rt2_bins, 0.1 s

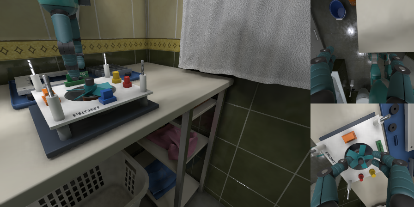R 479 -118 842, 12 -1 -99, 96 -26 11, 46, tips 0 -32 145, 12 31 146, -12 31 146. L 383 269 904, 0 0 -100, 0 -100 0, 126, tips 0 75 145, 12 -74 147, -12 -74 147. Base. Head -40 26. Camera 160 -59 896, 69 -58 -44, -64 -76 0

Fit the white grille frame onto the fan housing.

0 137 131 127 127 127 131 163 128 128 128 128 128 128 128 128 128 128 128 128 128 128 128 0 128 128 128 128 128 128 128 128 128 128 128 128 128 128
